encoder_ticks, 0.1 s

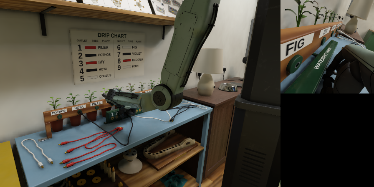R joints 7 10 73 -51 -74 109, 577 -231 804, 27 -24 -93, -17 -97 20, 0, tips 22 43 128, 24 68 131, 8 54 75, -14 51 68. Torso joints 744. Base. Camera -109 573 1263, 56 -78 -28, -81 -59 1
2130,2164,2878,1463,1210,3283,0,22,43,128,24,68,131,8,54,75,-14,51,68,744,0,0,2048

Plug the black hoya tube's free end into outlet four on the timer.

2130,2160,2885,1467,1214,3277,0,25,61,119,28,50,120,8,54,76,-14,51,68,744,0,0,2048
